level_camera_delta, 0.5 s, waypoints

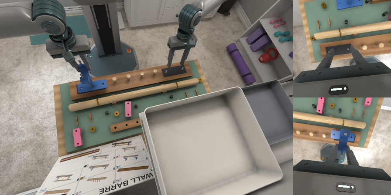R -221 557 307, 0 100 -1, -97 0 -25, 32. L 237 640 409, 7 97 -25, -97 0 -26, 69. Base. Camera 772, 11 95 30, 99 -11 0

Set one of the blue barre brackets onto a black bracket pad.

R480512512502499501468 L501500500 B500500500
